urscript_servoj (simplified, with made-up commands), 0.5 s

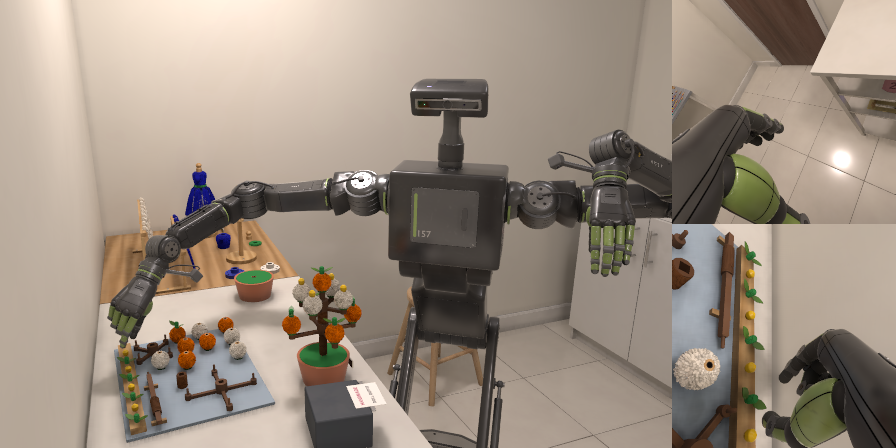R joints 54 83 -65 67 101 -32 -42, 490 -660 85, 16 -31 -94, 97 22 9, 20, tips 15 23 124, 15 71 125, 6 44 74, -10 40 66, -21 39 59. L joints 37 96 5 135 97 -89 45, 317 324 329, 0 0 -100, -100 0 0, 96, tips 15 12 123, 21 -106 124, 4 -106 125, -13 -107 122, -28 -104 102. Torso joints 397. Base. Camera 1459 177 721, -91 -31 -29, -32 95 -1
right: servoj([0.9347, 1.4420, -1.1422, 1.1622, 1.7578, -0.5611, -0.7303])
right: rq_move(202)
right: set_thumb([0.015, 0.023, 0.124])
right: set_index([0.015, 0.071, 0.125])
right: set_middle([0.006, 0.044, 0.074])
right: set_ring([-0.010, 0.040, 0.066])
right: set_little([-0.021, 0.039, 0.059])
left: servoj([0.6403, 1.6699, 0.0882, 2.3605, 1.7006, -1.5585, 0.7940])
left: rq_move(0)
left: set_thumb([0.015, 0.012, 0.123])
left: set_index([0.021, -0.106, 0.124])
left: set_middle([0.004, -0.106, 0.125])
left: set_ring([-0.013, -0.107, 0.122])
left: set_little([-0.028, -0.104, 0.102])
set_torso([0.397])
set_base([0.000, 0.000, 0.0000])

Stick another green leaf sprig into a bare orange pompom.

right: servoj([0.8994, 1.3967, -1.1385, 1.0977, 1.8163, -0.5314, -0.8101])
right: rq_move(218)
right: set_thumb([0.015, 0.026, 0.125])
right: set_index([0.015, 0.066, 0.125])
